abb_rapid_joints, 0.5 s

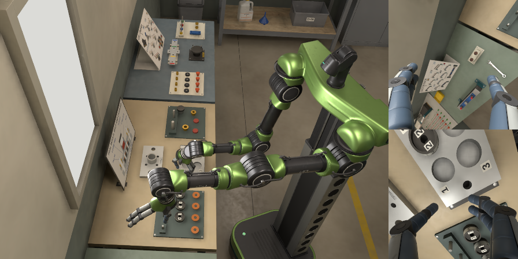R joints 5 5 98 -29 -74 -137, 534 -317 923, -3 -4 -100, -68 74 -1, 56, tips 0 -37 145, 12 36 146, -12 36 146. L joints -4 92 12 3 -115 4, 846 160 1351, 49 -4 -87, -87 -1 -49, 126, tips 0 75 145, 12 -74 147, -12 -74 147. Torso joints 737. Base. Camera 972 828 2561, -27 -63 -73, -93 35 4
T_ROB_R: MoveAbsJ [4.9,4.7,98.0,-29.1,-73.8,-137.4], vmax, fine, tool0;
T_ROB_R: g_MoveTo 56.2;
T_ROB_R: Set_thumb [0.0,-37.2,145.1];
T_ROB_R: Set_index [11.5,36.0,146.4];
T_ROB_R: Set_middle [-11.5,36.1,146.3];
T_ROB_L: MoveAbsJ [-4.2,92.5,12.2,2.9,-114.7,4.4], vmax, fine, tool0;
T_ROB_L: g_MoveTo 126.1;
T_ROB_L: Set_thumb [0.0,75.2,145.4];
T_ROB_L: Set_index [11.5,-74.1,146.5];
T_ROB_L: Set_middle [-11.5,-74.1,146.5];
Set_torso [736.9];
Set_base [0.0,0.0,0.0];

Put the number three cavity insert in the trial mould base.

T_ROB_R: MoveAbsJ [-7.6,12.3,87.1,-33.2,-76.1,-123.5], vmax, fine, tool0;
T_ROB_R: g_MoveTo 56.7;
T_ROB_R: Set_thumb [0.0,-37.5,145.1];
T_ROB_R: Set_index [11.5,36.4,146.4];
T_ROB_R: Set_middle [-11.5,36.4,146.3];
T_ROB_L: MoveAbsJ [-4.2,92.5,12.1,2.9,-114.8,4.4], vmax, fine, tool0;
